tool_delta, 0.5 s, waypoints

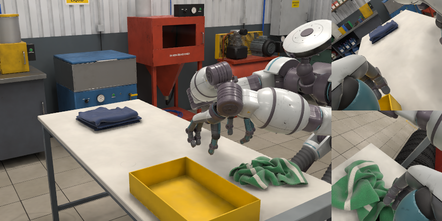R 277 505 1349, -6 99 9, 61 11 -79, 56, tips 21 20 153, 30 96 155, 6 97 155. L 133 507 1246, -6 99 9, 61 11 -79, 56, tips 22 -20 153, 30 -96 154, 6 -96 154. Base. Camera 658, 0 29 96, 100 1 0

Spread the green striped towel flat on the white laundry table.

R500500500t500499500i500500500m500500500 L500500500500500500501t500500500i500500500m500500500 B497520501
